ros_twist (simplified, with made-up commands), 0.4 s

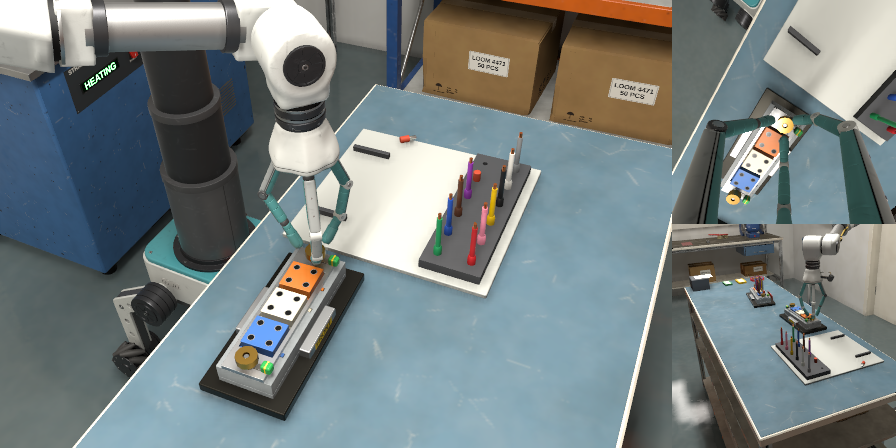R 484 -336 77, 0 0 -100, 99 11 0, 31, tips 0 -22 200, 19 11 199, -19 11 200. Base. Camera 868 -935 754, -37 64 -67, 89 46 -5

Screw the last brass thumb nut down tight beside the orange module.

twist: {linear: {x: 0.000, y: 0.000, z: -0.021}, angular: {x: 0.00, y: 0.00, z: 0.53}}
gripper: {position: 0.032}
thumb: {thumb_x: 0.000, thumb_y: 0.000, thumb_z: 0.000}
index: {index_x: 0.000, index_y: 0.000, index_z: 0.000}
middle: {middle_x: 0.000, middle_y: 0.000, middle_z: 0.000}
cmd_vel: {linear: {x: 0.000, y: 0.000}, angular: {z: 0.000}}
